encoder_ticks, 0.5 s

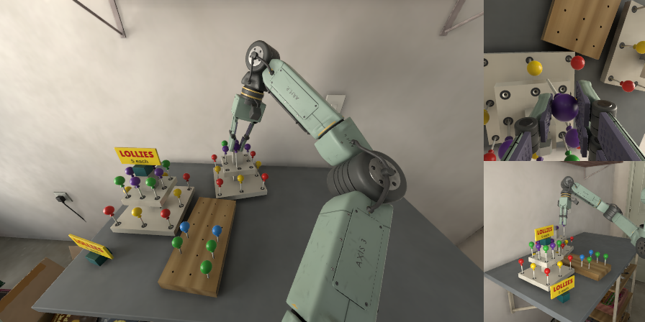R joints 20 108 -61 77 -60 112 -142, 664 235 231, -18 24 -95, -55 78 30, 22. Torso joints 581. Base. Camera 238 35 472, 77 33 -54, 39 -92 0
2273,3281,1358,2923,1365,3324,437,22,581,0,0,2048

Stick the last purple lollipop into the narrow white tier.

2247,3279,1336,2862,1330,3327,387,18,581,0,0,2048
